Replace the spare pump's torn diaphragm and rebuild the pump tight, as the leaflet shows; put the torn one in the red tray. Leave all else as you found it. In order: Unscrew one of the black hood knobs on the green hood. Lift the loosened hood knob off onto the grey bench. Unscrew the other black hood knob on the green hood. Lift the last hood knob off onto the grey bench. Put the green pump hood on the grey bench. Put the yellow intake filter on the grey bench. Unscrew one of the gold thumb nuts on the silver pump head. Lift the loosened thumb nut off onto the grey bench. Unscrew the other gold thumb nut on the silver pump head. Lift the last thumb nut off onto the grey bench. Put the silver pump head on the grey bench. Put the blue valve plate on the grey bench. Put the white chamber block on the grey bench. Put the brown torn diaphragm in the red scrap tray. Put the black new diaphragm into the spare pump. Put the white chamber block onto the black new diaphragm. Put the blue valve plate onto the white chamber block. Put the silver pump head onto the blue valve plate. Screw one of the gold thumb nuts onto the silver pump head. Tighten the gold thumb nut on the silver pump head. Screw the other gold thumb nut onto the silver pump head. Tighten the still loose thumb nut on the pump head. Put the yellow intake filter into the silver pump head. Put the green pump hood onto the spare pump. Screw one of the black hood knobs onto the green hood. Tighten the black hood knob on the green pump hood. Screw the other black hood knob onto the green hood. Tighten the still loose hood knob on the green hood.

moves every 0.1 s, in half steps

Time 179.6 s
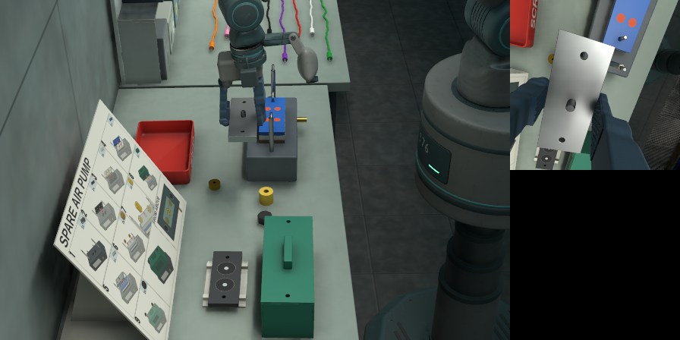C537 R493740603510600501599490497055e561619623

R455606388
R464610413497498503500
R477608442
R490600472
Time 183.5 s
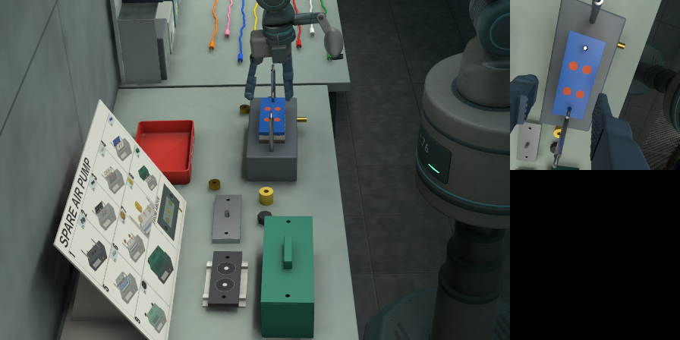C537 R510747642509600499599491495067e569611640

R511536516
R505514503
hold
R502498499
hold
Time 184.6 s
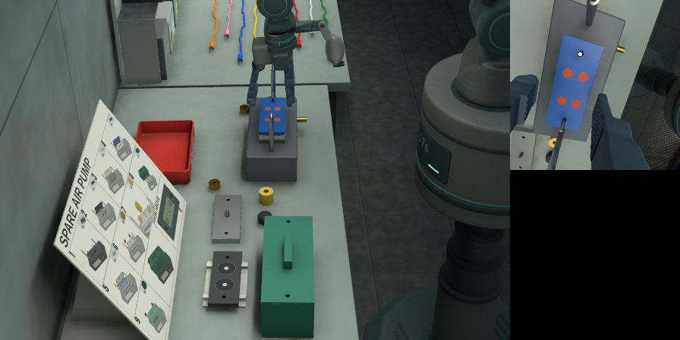C537 R511751643509600500599491495067e567613641

hold
R502518499
R502536499
R500542500
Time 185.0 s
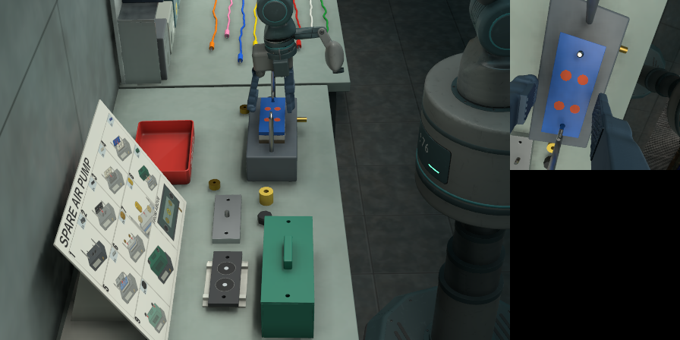C537 R511756643509600500599491495067e564615641

R500532500
R498520501
R498508501
hold
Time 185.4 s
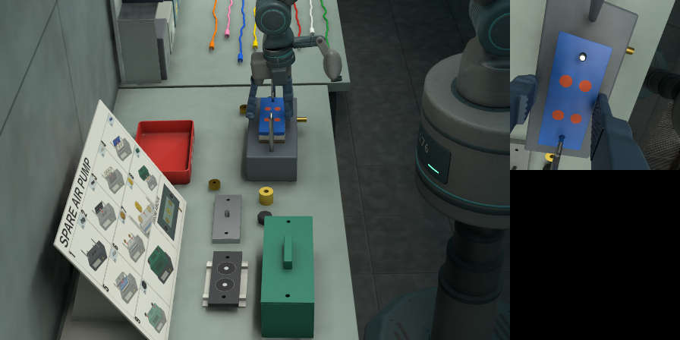C537 R510760643509600500599491495067e560618641

hold
R501498498498500501460
R501498498498500501460
R502498499500500500460
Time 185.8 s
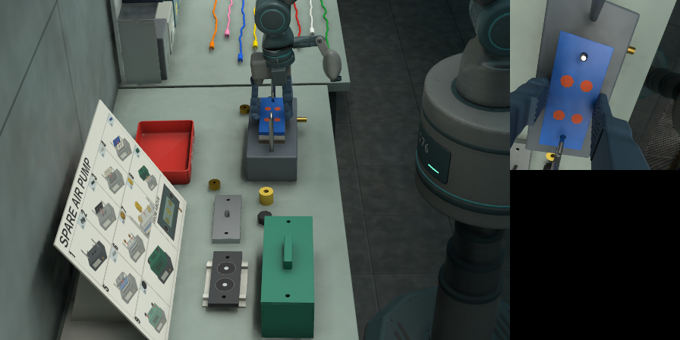C537 R510760643509600500599491495055e560618641

R502496499500500500460
R502498499500500500490
R502498499501500502490
R504498499501500502490
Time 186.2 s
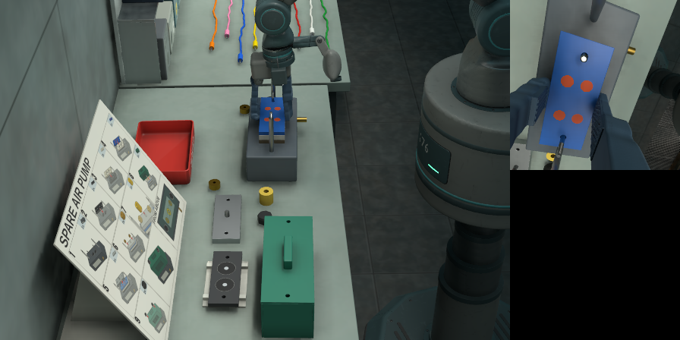C537 R510760643509600500600491495054e560618641

hold
hold
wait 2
R502476499
R502450499
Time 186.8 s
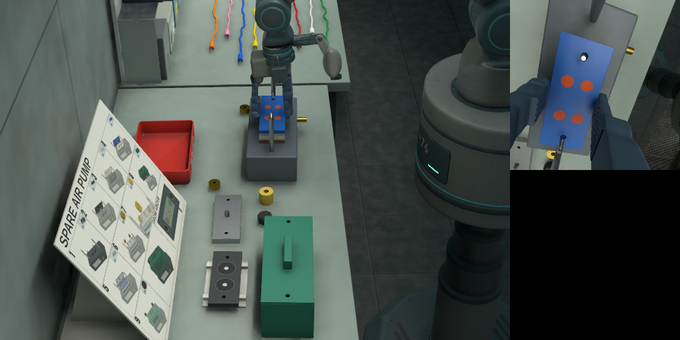C537 R509757643509600500600491495054e561617641

R503418497
R504398493
R509394474
R517408449
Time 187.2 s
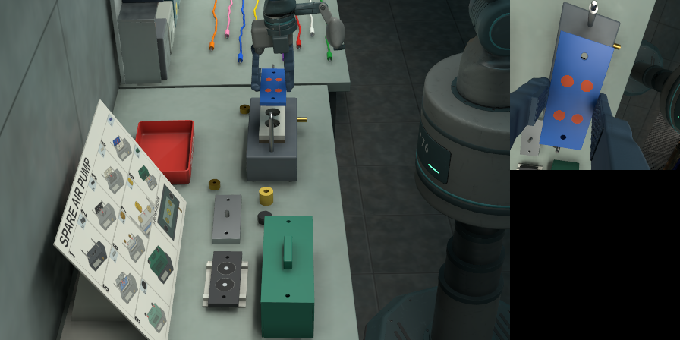C537 R511737640508600500600492495054e574609640

R527440415
R535470390
R537494377
R538512374
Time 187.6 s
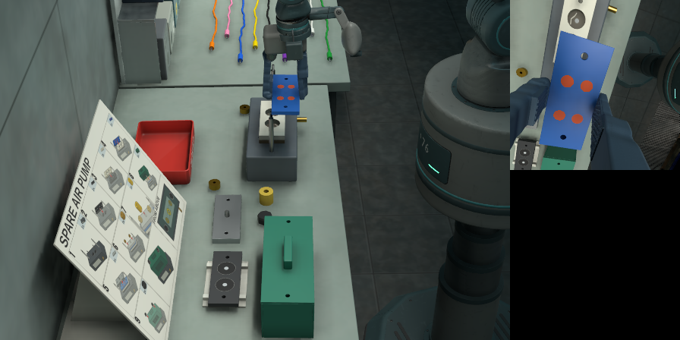C537 R517732618508600501600492495054e582605632

R540544374
R539574376
R537596383
R532606397
